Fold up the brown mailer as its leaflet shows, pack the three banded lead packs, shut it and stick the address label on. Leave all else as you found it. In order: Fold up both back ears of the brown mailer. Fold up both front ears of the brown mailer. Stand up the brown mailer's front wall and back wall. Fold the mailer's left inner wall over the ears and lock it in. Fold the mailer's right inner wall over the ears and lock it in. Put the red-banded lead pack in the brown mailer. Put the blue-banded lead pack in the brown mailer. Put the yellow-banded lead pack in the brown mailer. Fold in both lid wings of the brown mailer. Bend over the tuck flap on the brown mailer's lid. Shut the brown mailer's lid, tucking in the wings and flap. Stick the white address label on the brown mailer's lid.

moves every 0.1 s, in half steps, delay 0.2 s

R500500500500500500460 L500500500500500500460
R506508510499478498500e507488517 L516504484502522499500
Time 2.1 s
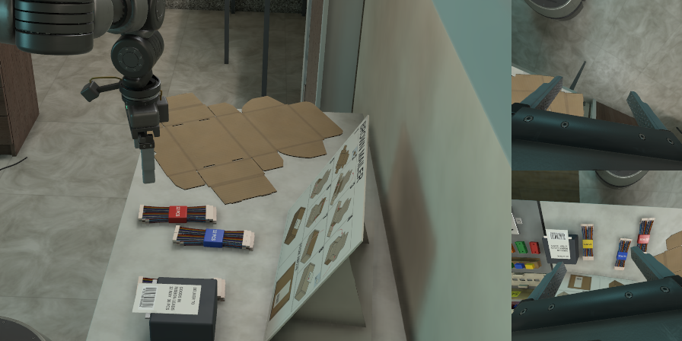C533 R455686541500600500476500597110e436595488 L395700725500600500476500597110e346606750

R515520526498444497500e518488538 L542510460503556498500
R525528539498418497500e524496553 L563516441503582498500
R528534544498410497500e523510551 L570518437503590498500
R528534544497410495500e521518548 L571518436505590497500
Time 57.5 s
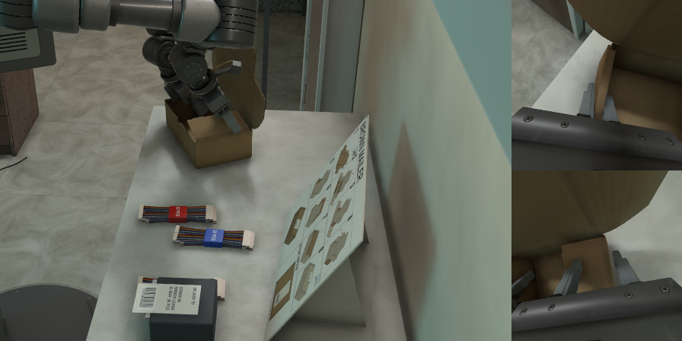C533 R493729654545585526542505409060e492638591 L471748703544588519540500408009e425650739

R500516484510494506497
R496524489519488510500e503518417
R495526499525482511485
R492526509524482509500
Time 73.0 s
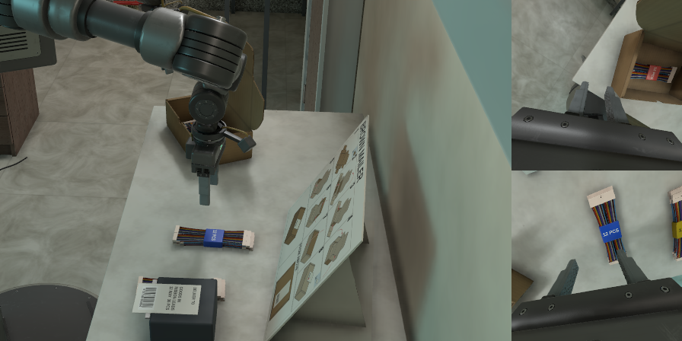C533 R482730579500600501485500401066e484626528 L448723714519598493537486408029e406631767

hold
hold
hold
hold
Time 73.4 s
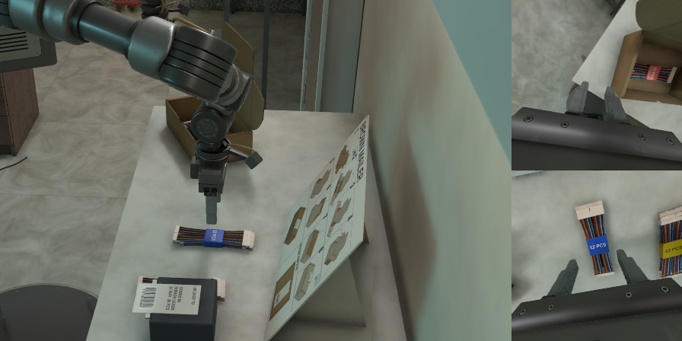C533 R485734572500600500493500400066e480628523 L449723714518598493537486408029e406631767

R501534497500508500500
R502566496500516500500e501544509
R500574496500514500500e497556511
R502562499e499542510
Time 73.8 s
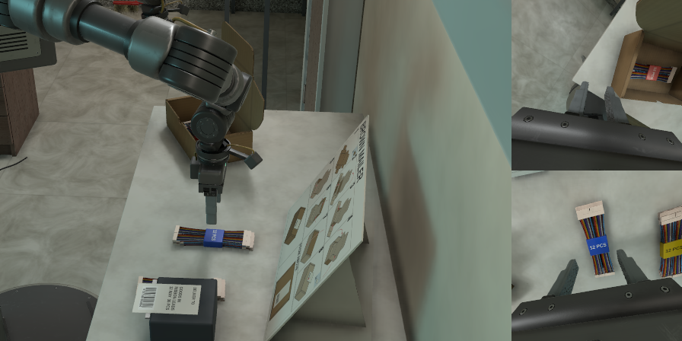C533 R485736572500600500492500400066e481629523 L448723714519598493537486408029e406631767

R499548498
R499540498500500500477
R498522501
hold
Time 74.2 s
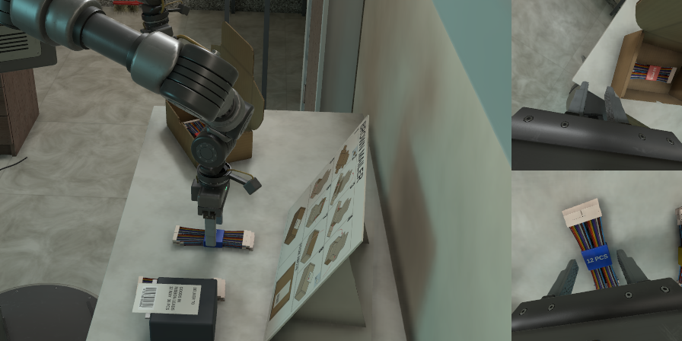C533 R485749571500600500485500401066e481638526 L449723714519598493537486408029e406631767

hold
R500500500
hold
R500492500
R499446503
